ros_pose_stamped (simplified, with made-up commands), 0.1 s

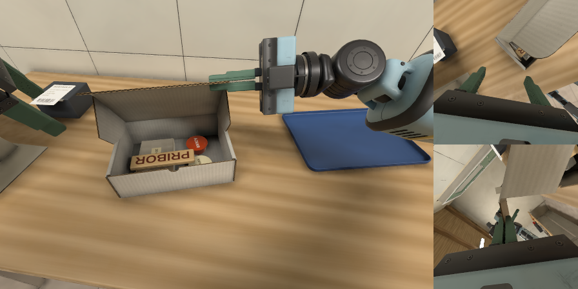R 527 -67 1042, 19 98 -10, -47 0 -88, 2. L 520 202 1030, 37 -16 -92, -82 -52 -24, 83. Base. Head -10 45. Camera 227 -14 1201, 70 -12 -71, -17 -98 0
right_pose: {position: {x: 0.5266, y: -0.0673, z: 1.0415}, orientation: {x: -0.700, y: 0.245, z: 0.095, w: 0.665}}
right_gripper: {position: 0.0021}
left_pose: {position: {x: 0.5196, y: 0.2025, z: 1.0297}, orientation: {x: -0.848, y: 0.489, z: -0.203, w: 0.024}}
left_gripper: {position: 0.0831}
base: {forward: 0.0000, left: 0.0000, turn_left: 0.000}
head: {pan: -0.176, tilt: 0.785}

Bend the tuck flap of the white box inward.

right_pose: {position: {x: 0.5252, y: -0.0671, z: 1.0287}, orientation: {x: -0.705, y: 0.124, z: -0.036, w: 0.697}}
right_gripper: {position: 0.0000}
left_pose: {position: {x: 0.5227, y: 0.1785, z: 1.0542}, orientation: {x: -0.787, y: 0.599, z: -0.130, w: 0.065}}
base: {forward: 0.0000, left: 0.0001, turn_left: 0.000}
